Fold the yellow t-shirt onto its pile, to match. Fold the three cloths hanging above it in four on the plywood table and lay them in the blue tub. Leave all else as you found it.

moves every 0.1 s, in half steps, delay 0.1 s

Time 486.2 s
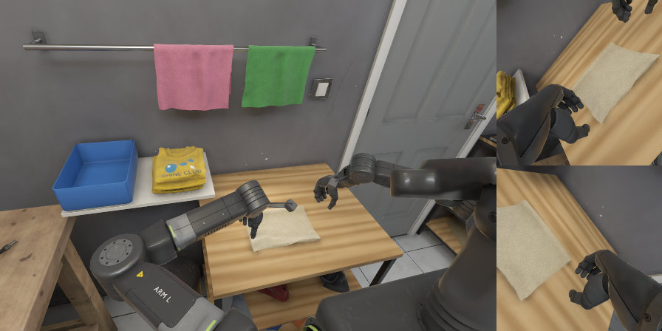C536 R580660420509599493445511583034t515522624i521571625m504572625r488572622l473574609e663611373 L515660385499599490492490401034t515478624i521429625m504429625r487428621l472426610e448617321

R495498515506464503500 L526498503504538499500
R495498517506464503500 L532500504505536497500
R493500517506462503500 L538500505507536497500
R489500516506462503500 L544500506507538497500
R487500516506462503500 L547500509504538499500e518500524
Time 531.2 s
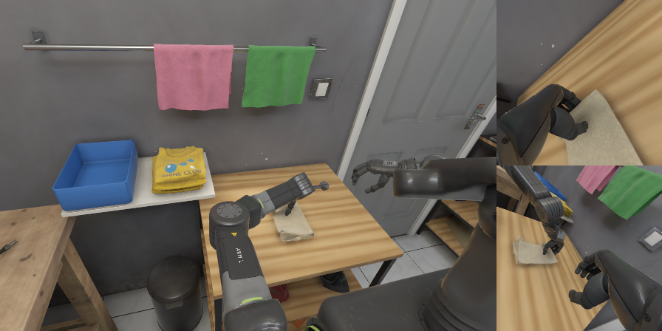C536 R609639421471594517419466548034t515522624i521572626m504571625r487572622l473574609e692614344 L548681429501600495525495403016t514471625i521437625m504442626r487445622l472442609e496621353

Lt501492500i500505500m500506500r500506500l500506500
Lt501497499i500505500m500507499r500505500l500506500
Li500506500m500508499r500504500l500506500
Li500506500m500508499
L499504496i500507499
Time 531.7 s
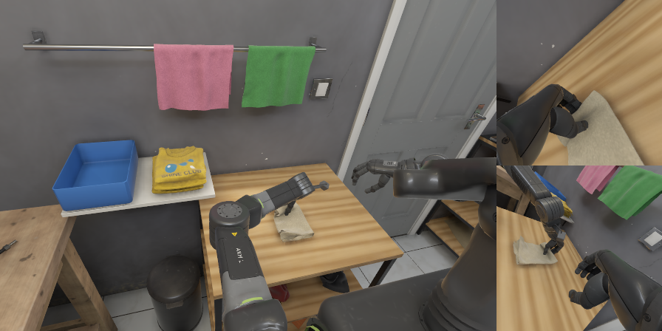C536 R609639421471594517419466548034t515522624i521572626m504571625r487572622l473574609e692614344 L548680429501600495525495403009t515470625i521445626m504449627r487452622l472450610e496621353

Li500507499
Li500506498
Lt501485497i499506498m501505497
Lt502474491i498510495m501508495
Lt503466486i498515493m501510494
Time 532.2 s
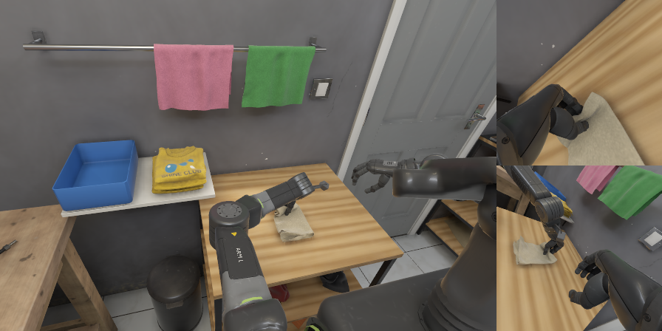C536 R609639421471594517419466548034t515522624i521572626m504571625r487572622l473574609e692614344 L548681429501600495525495403004t516470625i521450625m504452626r487453622l472451609e496621353

Lt503467486
hold
Li501516493
Li501517493
L498506498
